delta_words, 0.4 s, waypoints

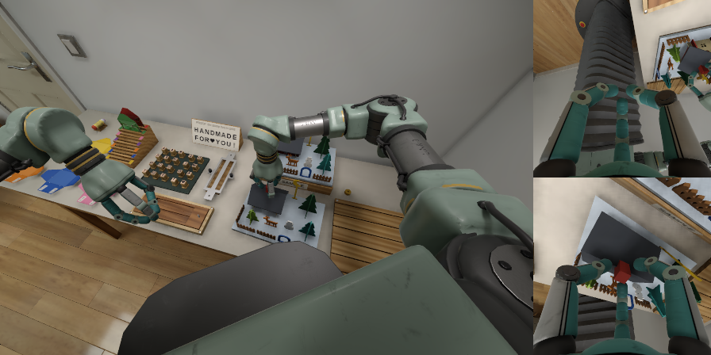R 8 566 397, 4 100 -1, 94 -4 -33, 37, tips 0 -25 146, 24 14 147, -24 14 146. L -276 427 220, 49 83 -28, 12 25 96, 14, tips 0 15 147, 13 -7 146, -13 -7 147. Base. Head -20 52. Camera 671, 0 79 61, 100 0 0

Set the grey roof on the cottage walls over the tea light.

R right 4 up 67 near 9 tipaway 0 open 6t500494501i503501500m498501500 L right 0 tipaway 0t500501500i500500500m500500500 B500500500 E503501
